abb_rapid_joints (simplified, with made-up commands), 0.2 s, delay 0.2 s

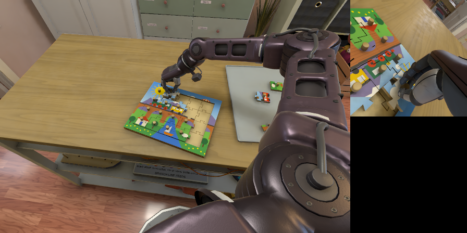R joints 86 69 -105 91 113 -40 -40, 500 -291 47, -1 1 -100, 66 75 0, 5, tips 13 29 104, 20 46 105, 6 47 105, -8 34 50, -18 34 45. Torso joints 619. Base. Head -34 55. Camera 110 -44 529, 47 -32 -82, -57 -82 0
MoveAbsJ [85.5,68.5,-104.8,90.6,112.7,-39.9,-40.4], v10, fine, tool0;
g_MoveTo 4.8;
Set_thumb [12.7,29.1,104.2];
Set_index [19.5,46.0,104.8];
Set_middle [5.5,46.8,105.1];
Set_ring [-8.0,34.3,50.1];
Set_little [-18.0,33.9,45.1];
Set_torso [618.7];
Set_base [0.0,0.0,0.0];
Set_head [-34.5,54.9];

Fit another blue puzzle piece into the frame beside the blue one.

MoveAbsJ [83.7,67.8,-104.7,89.6,113.2,-38.4,-41.7], v40, fine, tool0;
g_MoveTo 0.0;
Set_thumb [12.6,33.8,102.6];
Set_index [19.7,43.4,104.3];
Set_middle [5.2,43.1,103.5];
Set_ring [-8.1,34.4,50.0];
Set_little [-17.8,34.0,45.0];
Set_base [-0.1,-0.1,0.0];
